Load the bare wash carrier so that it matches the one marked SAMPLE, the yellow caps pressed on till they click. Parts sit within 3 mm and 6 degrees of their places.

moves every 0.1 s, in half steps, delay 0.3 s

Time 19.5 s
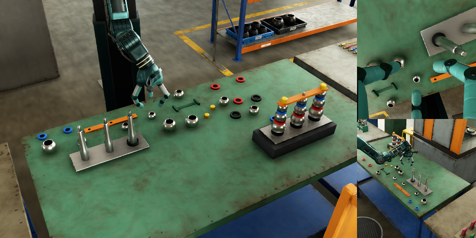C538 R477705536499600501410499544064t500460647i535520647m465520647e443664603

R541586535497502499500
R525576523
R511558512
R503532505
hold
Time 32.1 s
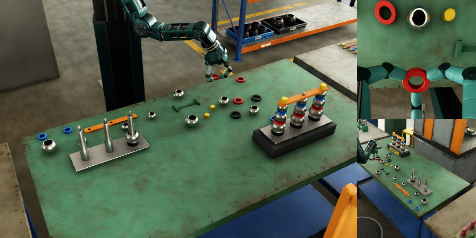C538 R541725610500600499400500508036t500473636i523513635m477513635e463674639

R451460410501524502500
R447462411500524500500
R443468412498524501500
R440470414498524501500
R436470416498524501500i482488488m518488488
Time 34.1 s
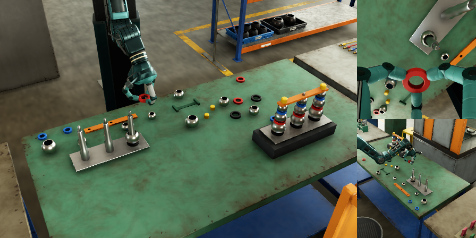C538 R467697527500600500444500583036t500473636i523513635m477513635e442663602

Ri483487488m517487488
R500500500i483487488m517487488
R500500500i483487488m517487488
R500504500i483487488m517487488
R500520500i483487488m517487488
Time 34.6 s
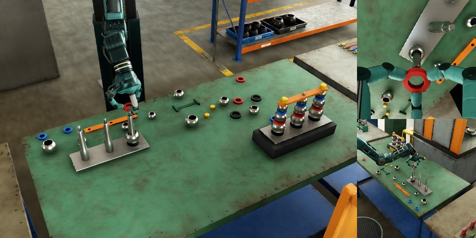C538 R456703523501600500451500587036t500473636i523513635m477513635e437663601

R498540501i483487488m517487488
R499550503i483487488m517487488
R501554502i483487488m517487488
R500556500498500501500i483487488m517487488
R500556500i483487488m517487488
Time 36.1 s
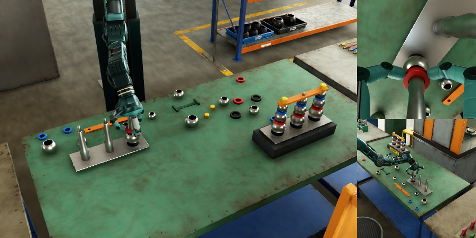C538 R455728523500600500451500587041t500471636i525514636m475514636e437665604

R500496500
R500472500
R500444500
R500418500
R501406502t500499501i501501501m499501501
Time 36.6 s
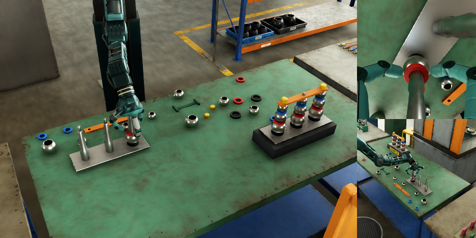C538 R455728523500600499451500587051t500466638i530517639m470517639e437665604

R501414502
R506434503503498501500
R523462515503492501500t500500501
R545486531502484499500t500499501
R564506550500478500500
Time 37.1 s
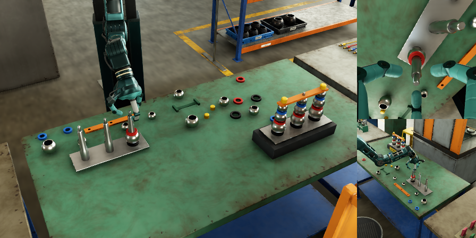C538 R456708523500600499451501587053t500466639i530518640m470518640e437665603

R577516561500474500500
R576526569501474502500
R571528571501472502500
R566530574502472499500
R562530576502472499500
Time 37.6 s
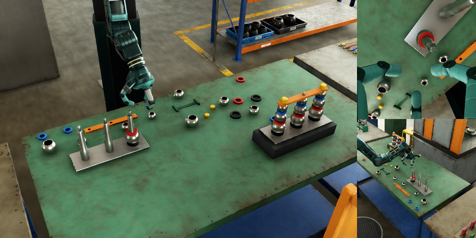C538 R469704533500600499438500578054t500465640i531518640m469518640e442668608

R559530580502472499500
R555532584500472500500
R550532587500472500500
R544532590502472499500
R538532591502470499500
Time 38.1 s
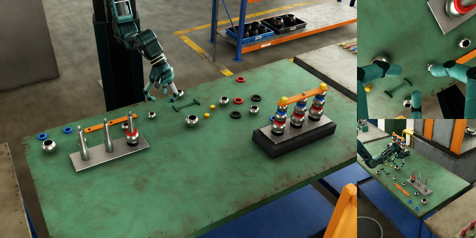C538 R486712554499600500420499560054t500464640i531518640m469518640e445674621

R534532591502470499500
R528532593502470499500
R523534596501470497500
R516536595501472497500
R511538591502474499500
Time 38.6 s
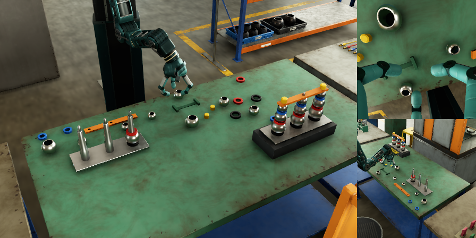C538 R497721579499600499407499536054t500464640i531518640m469518640e443679636

R506538569500478500500
R501536545500486500500
R500522522502494499500
R501508506
hold
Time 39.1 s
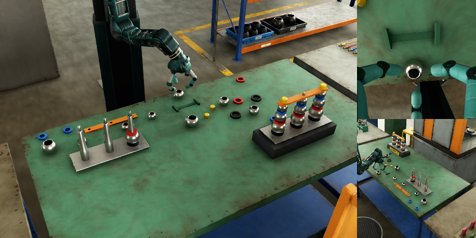C538 R501731602499600499401500511054t500464640i531518640m469518640e435682649

hold
R499520498
R499540498
R500548500
R500544500
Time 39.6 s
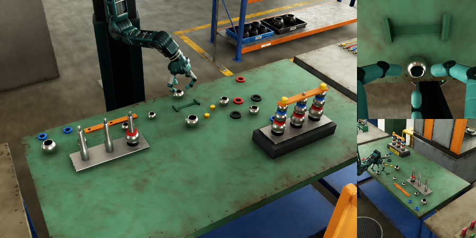C538 R501734605500600500400500508054t500464640i531518640m469518640e434682650

R500536500
R500524500t500502498i497498496m503498496
R500514500t500509496i492496496m508496496
Rt500512497i490494497m510494497
R500502500
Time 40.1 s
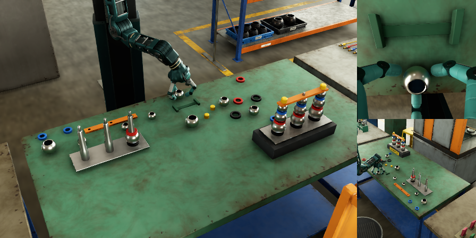C538 R501745605500600500400500508054t500464640i531518640m469518640e434682650

Rt500497502i499500500m501500500
Rt500496501i495497497m505497497
Rt500501498i491495494m509495494
Rt500505497i489494493m511494493
hold
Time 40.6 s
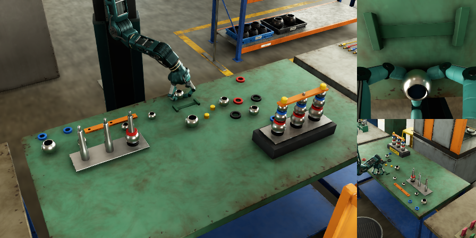C538 R501747605500600500400500508039t500472638i524514638m476514637e434682650

Ri491495495m509495495
hold
R500496500
hold
hold
R500498500
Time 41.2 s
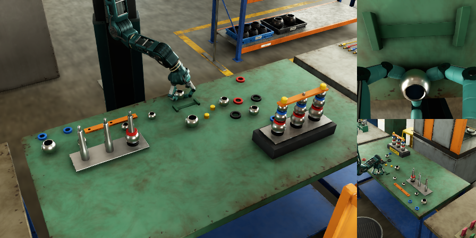C538 R501747605500600500400500508037t500471638i523513635m477513635e434682650

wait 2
R500480500
R500462496
R499444480500506500500
R497432459500514500500
R495430435500520500500
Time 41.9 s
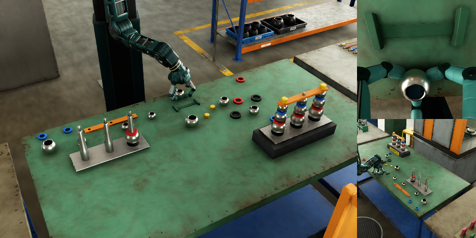C538 R501745605500600500400500508037t500471638i523513635m477513635e434682650

R489438418501526502500
R483444407501528502500
R477450404499530503500
R471454405498530501500
R465458408498530501500
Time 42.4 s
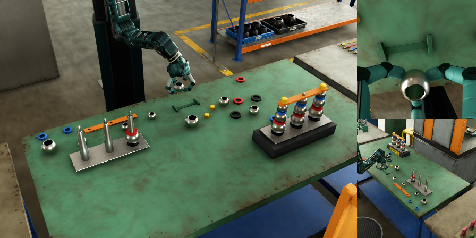C538 R500729592500600500403500522037t500471638i523513635m477513635e439681644

R459458409500530500500
R455460409500530500500
R451460410498530501500
R446462413498530501500
R441462418500528500500
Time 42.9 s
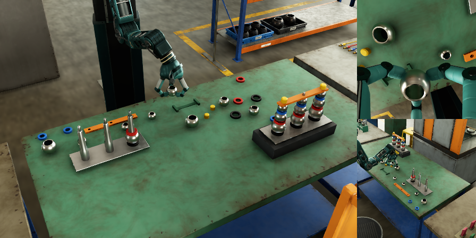C538 R492717566499600500413499549037t500471638i523513635m477513635e444677629

R436464421500528500500
R431464423498528501500
R425466426498528501500
R424470431498528501500
R425476438497526499500
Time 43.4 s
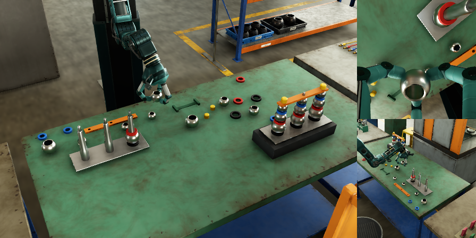C538 R477707543500600501429499571037t500471638i523513635m477513635e444670614

R439490453497520499500
R457502470500514500500
R479504486
R494500497498502501500
hold
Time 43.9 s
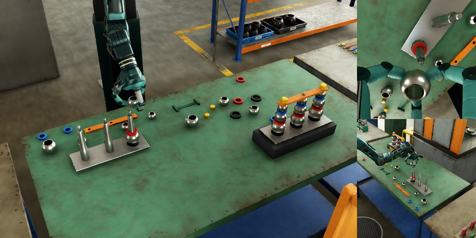C538 R458701525500600500448500586037t500471638i523513635m477513635e438664602

hold
hold
R500498500m508495496
Rm508495496
R500500500m508494496
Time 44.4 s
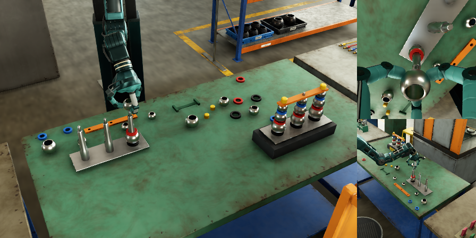C538 R456702523500600500451500587037t500471638i523513635m477513635e437663601

hold
Ri492494496m508494496
Rm508494496
R500498500
R500510500m508494495
R499528503500500496500m508494495
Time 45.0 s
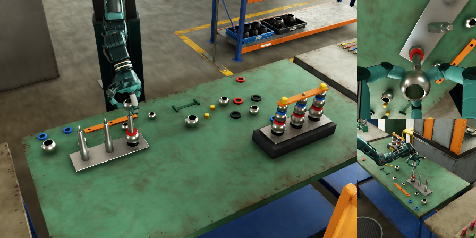C538 R456702523500600500451500587037t500471638i523513635m477513636e437663601

R497546504m508494495
R497554504m508494495
R499556503i492494495m508494495
R500556500i492494495m508494495
R500554500i492494495m508494495
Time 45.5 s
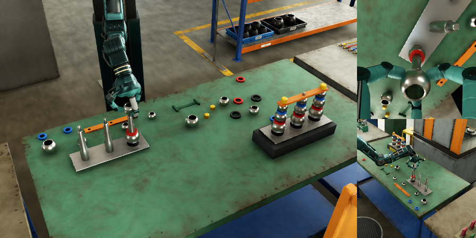C538 R455708523502600500451501587037t500471638i523513636m477513636e437664602

R500550500i492494496m508494496
R500542500t500502499i496497498m504497498
R500532500t500499500i499500500m501500500
R500518500i501500500m499500500
R500508500t500498500i501501500m499501500
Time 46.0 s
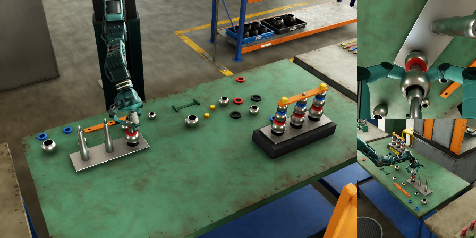C538 R455723523502600500451501587037t500471638i523513636m477513636e436665604

Rt500498500i501501499m499501499
Rt500497500i502501499m498501499
Rt500495503i506504504m494504504
Rt500497502
hold
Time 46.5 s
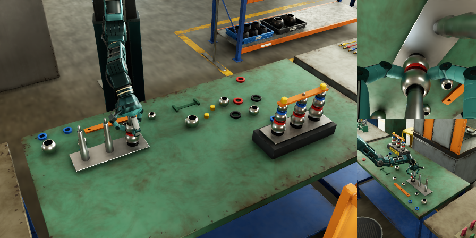C538 R455728523502600500451501587042t500468638i525514636m475514636e436665604

hold
R499478503
R499454503
R500432500
R500418500
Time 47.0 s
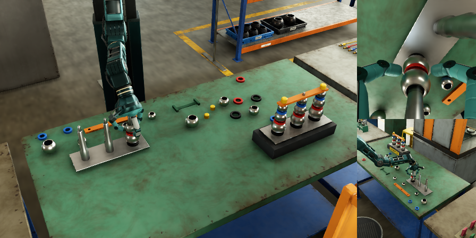C538 R455728523502600500451501587054t500465640i531518640m469518640e436665604

R502414499502500499500
R500418500
R499434498
R499452498
R500476500
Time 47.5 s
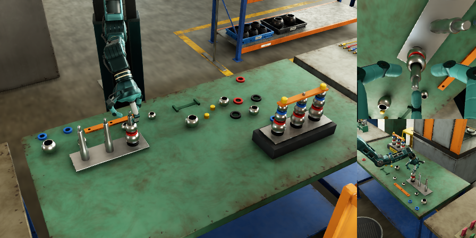C538 R455710523502600500451502587054t500465640i531518640m469518640e436665603

R500492500
hold
hold
hold
B500500507
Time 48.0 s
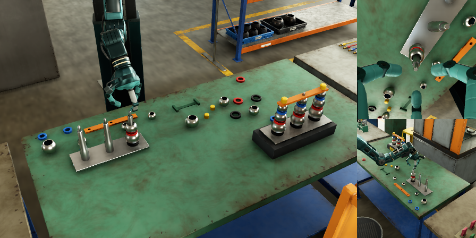C538 R455699523502600500451501587054t500465640i531518640m469518640e437663601

B500500518
B500500532
R504500500 B500500544
B500500555
B500500563
R501500502 B500500570
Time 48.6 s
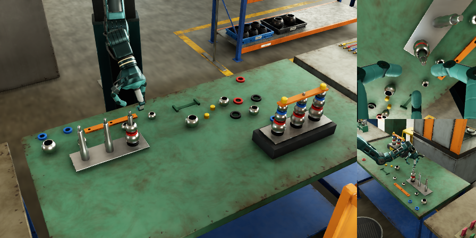C538 R462699525502600500447501585054t500465640i531518640m469518640e440663601

R501500502 B500500574
B500500576
B500500575
B500500573
B500500568
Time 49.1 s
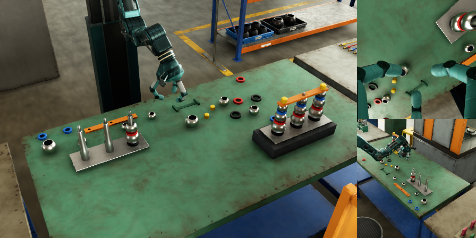C538 R498699538502600501428501569054t500465640i531518640m469518640e458663607

B500500561
B500500551
B500500540
B500500528
R496500497 B500500515
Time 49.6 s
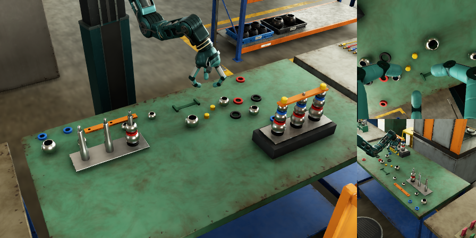C538 R531699562502600501412501548054t500465640i531518640m469518640e474663617

B504500504
B517500499
R501500497 B533500499
B545500500
B549500500
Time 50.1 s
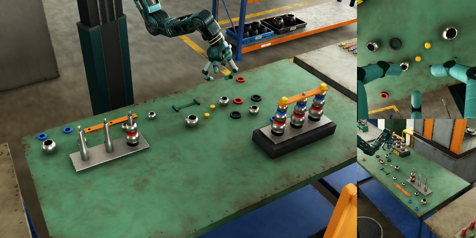C538 R541699572502600501408501540054t500465640i531518640m469518640e479663622

B546500500
B536500500
B520500500
B506500506
B499500520
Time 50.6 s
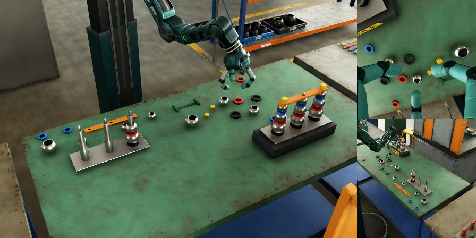C538 R558700555501600502408500540054t500465640i531518640m469518640e495663606

B499500536
B499500542
R508504498 B500500535
B500500518
R496500497
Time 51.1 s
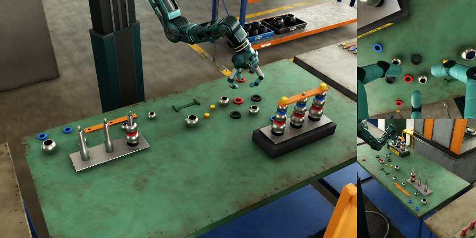C538 R565699559502600502406501535054t500465640i531518640m469518640e502663606

hold
hold
hold
hold
R515498515500496500500t500500501i500500501m500500501
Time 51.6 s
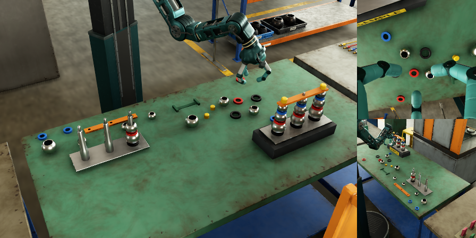C538 R572699567501600502404501529054t500465640i531518640m469518640e505663610

R526494534500492500500
R538496557498486501500
R547506573498482501500
R551514581498482501500
R550518582498482501500
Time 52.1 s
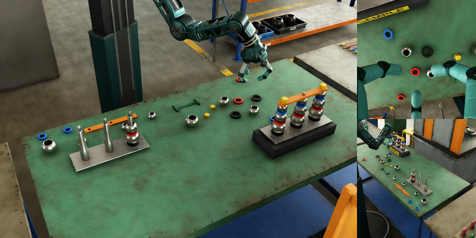C538 R574699570501600502403501526054t500465641i531518641m469518641e506663611

R543520583500480500500
R538520582500482500500
R527520565500486500500
R517518545500490500500
R509512522
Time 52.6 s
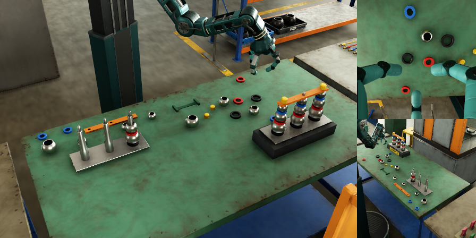C538 R587702592500600500400500509054t500465641i531518641m469518641e511663620

R504504507500498500500
hold
hold
R500502500
R500514500e500514500
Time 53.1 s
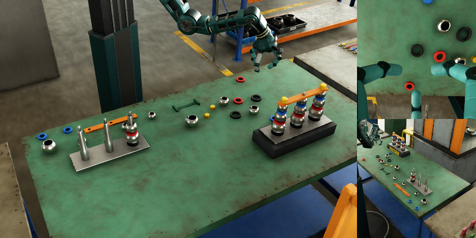C538 R591706602500600500400500501054t500465641i531518641m469518641e513663625

R500530500e500532500
R500542500e500544500
R502550499e498546501
R500554500e498546501
R500550500e498544501
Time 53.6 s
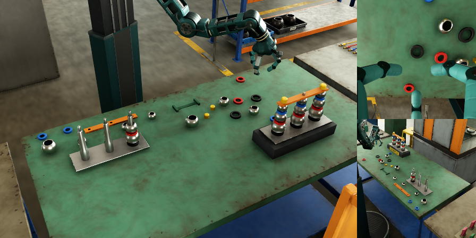C538 R591711602500600500400500501054t500465641i531518641m469518641e513666625

R500542500e498542501
R500540500e500542500
R499542498e498544501
R499542498e498544501
R500538500e500542500
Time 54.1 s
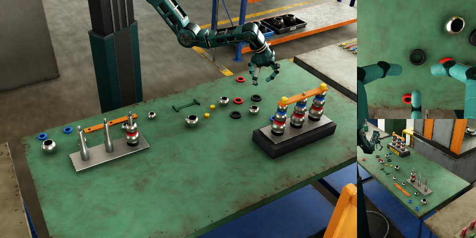C538 R591724602500600500400500501054t500465641i531518641m469518641e513678625

R500530500e502540499
R500516500e502526499
hold
hold
hold
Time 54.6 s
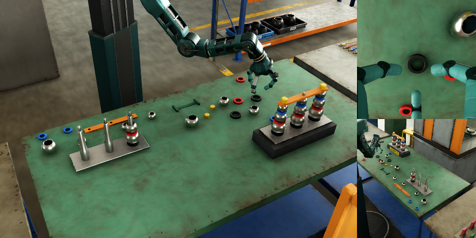C538 R591734602500600500400500501054t500465641i531518641m469518641e513690625

hold
R497520499
R496540497
R498550496
R499546498
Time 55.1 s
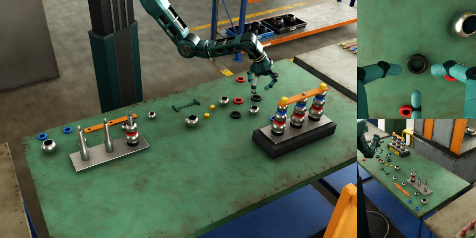C538 R591734602500600500400500501054t500465641i531518641m469518641e513691624

R500536500
R500526500t500502498i498499496m502499496
R500520500499500498500t500509495i493496495m507496495
R498516501t500512496i490494496m510494496
R498510501t500509498i491495499m509495499
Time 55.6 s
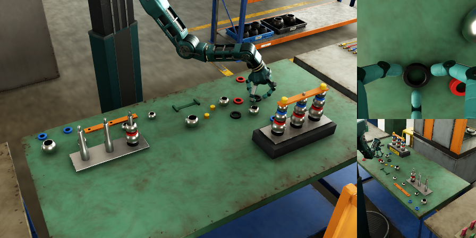C538 R590745602499600500400499501054t500465641i531518641m469518641e511692625

R498506501t500497502i498499498m502499498
Rt500504498i489494493m511494493
Rt500512494i482489487m518489487
Rt500515493i481489487m519489487
Rm518489489
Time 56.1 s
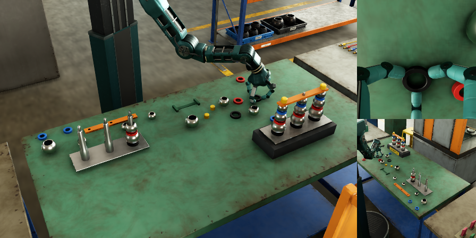C538 R590747602501600499400501501043t500470638i526515638m474515638e511692625

R498502501t500513494
R498486501t500513495i482489489
R498466496
R494444480500504500500
R487430462500508500500
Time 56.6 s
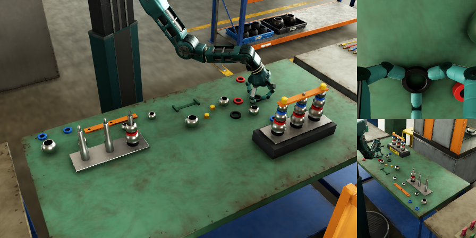C538 R590747602500600500400500501041t500471637i525514636m475514636e511692625

R476428440503512501500
R465434424503514501500
R458442416501516502500
R453450414501516502500
R448456412501516502500
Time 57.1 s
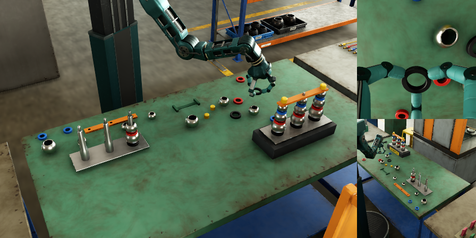C538 R587731592500600501400500508041t500471638i525514636m475514636e511691621

R443460412500516500500t500514493i482489489
R440462414500518500500
R436466416501518502500
R433468420501516502500
R428470422500516500500
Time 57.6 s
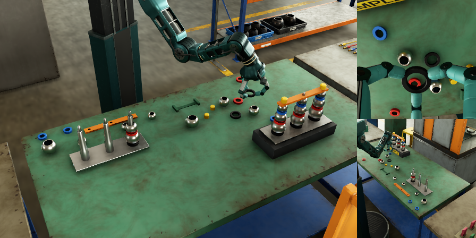C538 R573719568501600501403500523041t500471638i525514636m475514636e508688609

R423474425498516501500
R419474427499516503500
R417474431501518502500i482489489m517489490
R416476433500518500500
R411480438498516501500
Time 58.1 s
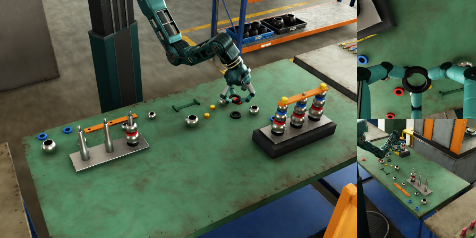C538 R554711546500600501407500538041t500471638i525514636m475514636e501685598

R409480442498516501500
R407480447500516500500
R404480451501516502500
R401482452501516502500t500514492i482488489m517489490
R399484458500516500500i482488489m517489490
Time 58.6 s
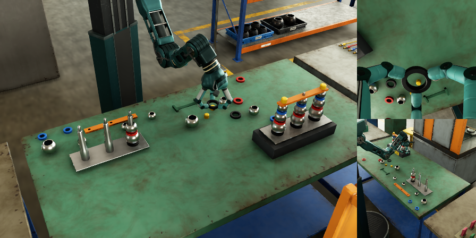C538 R530704529501600501415500552041t500471638i525514636m475514636e491683588

R397486463498516501500i482488489m517489490
R395486467499518503500i483488489m517489491
R395486471499518503500i483488489m517489491
R395488476500516500500i483488489m517489490
R392490479500516500500i482488489m517489490
